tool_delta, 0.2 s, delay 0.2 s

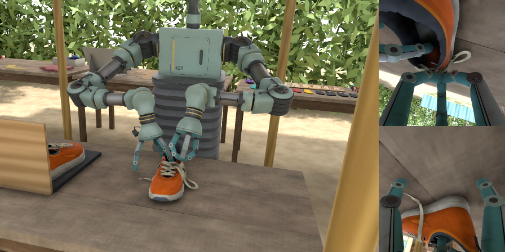R -102 503 1063, 24 95 -20, 92 -16 36, 142, tips 0 -82 147, 71 41 147, -71 41 146. L -8 449 967, -22 88 -43, 81 41 42, 0, tips 0 6 134, 7 -5 134, -5 -4 133. Base. Camera 535, 1 32 95, 100 -5 0

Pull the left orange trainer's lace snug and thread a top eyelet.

R500500500500500500500t500500500i500500500m497498500 L501503498520494499500t500491493i489507491m509506492 B500500500
